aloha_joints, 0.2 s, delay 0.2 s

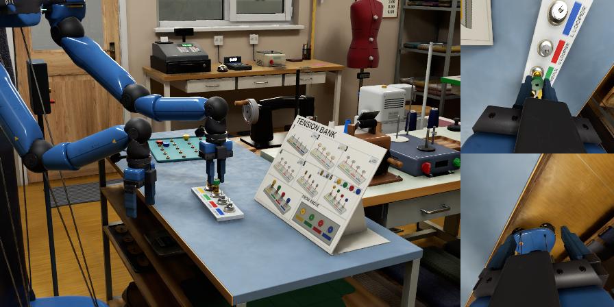R joints -9 23 91 0 -114 9, 556 -139 47, 0 0 -100, 0 -100 0, 94. L joints -11 51 46 0 -97 -31, 692 92 74, 0 0 -100, -68 -74 0, 24. Torso joints 690. Base. Camera 1311 -1420 652, -34 90 -29, 93 36 1
[-0.200, 0.887, 0.811, 0.001, -1.698, -0.541, 0.26, -0.159, 0.404, 1.586, 0.000, -1.989, 0.159, 1.00, 0.690, 0.000, 0.000, 0.000]

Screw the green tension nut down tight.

[-0.201, 0.894, 0.799, 0.000, -1.695, -1.472, 0.20, -0.159, 0.403, 1.586, 0.000, -1.989, 0.159, 1.00, 0.691, 0.000, 0.000, 0.000]
